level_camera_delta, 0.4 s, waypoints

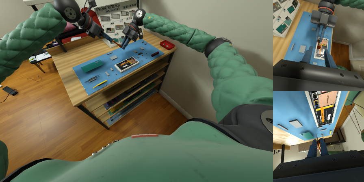R -97 367 620, -58 67 -47, 62 -1 -78, 12. L -167 280 565, 53 74 42, 62 0 -78, 38. Base. Camera 507, 0 83 55, 100 0 0

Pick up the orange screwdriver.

R501500500500500500488 L553573541500500500500 B500500500
